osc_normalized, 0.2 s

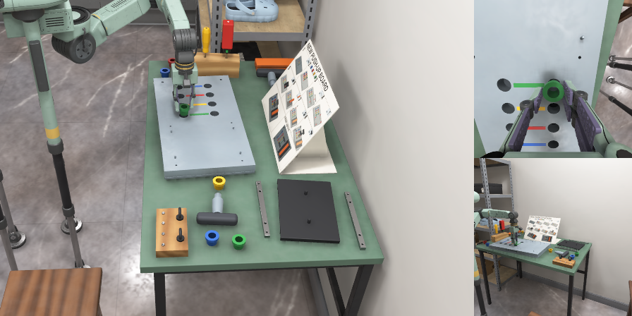R 548 -225 88, 0 0 -100, -98 18 0, 36. Base. Camera 90 -1765 1197, 31 70 -64, 93 -35 6

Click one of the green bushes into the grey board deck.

[-0.006, -0.001, -0.015, 0.000, 0.000, 0.000, 0.60, 0.000, 0.000, 0.000]
